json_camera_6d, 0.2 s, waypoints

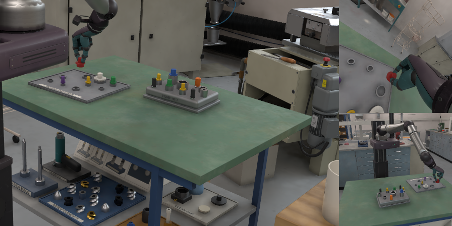R -322 -199 1990, -9 92 38, -70 -34 63, 4, tips 15 34 124, 16 60 125, 7 44 65, -10 41 57, -22 41 52. Base. Camera 621, 7 -93 -36
{"arm": {"position": [-0.322, -0.199, 1.990], "rotation": [-0.709, 0.210, -0.673, -0.699, -0.336, 0.632], "gripper": 0.004, "thumb": [0.015, 0.034, 0.124], "index": [0.016, 0.060, 0.125], "middle": [0.007, 0.044, 0.065], "ring": [-0.010, 0.041, 0.057], "little": [-0.022, 0.041, 0.052]}, "base": [0.000, 0.000, 0.000]}

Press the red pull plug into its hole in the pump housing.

{"arm": {"position": [-0.264, -0.208, 1.959], "rotation": [-0.736, 0.190, -0.650, -0.671, -0.339, 0.660], "gripper": 0.000, "thumb": [0.017, 0.051, 0.118], "index": [0.018, 0.044, 0.119], "middle": [0.007, 0.044, 0.064], "ring": [-0.010, 0.041, 0.057], "little": [-0.021, 0.041, 0.052]}, "base": [0.000, 0.000, 0.000]}
